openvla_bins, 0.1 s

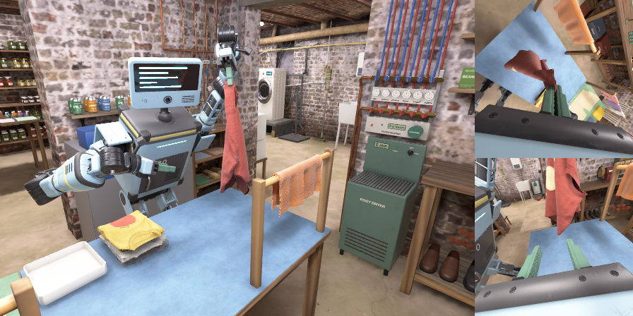R -262 36 1032, 70 13 71, 69 17 -71, 50. L -27 -295 1086, 9 99 -14, -18 -12 -98, 3. Base. Camera 1478, 1 -95 -32

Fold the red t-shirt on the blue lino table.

128 128 128 128 128 128 115 128 128 128 128 128 128 11 128 128 128
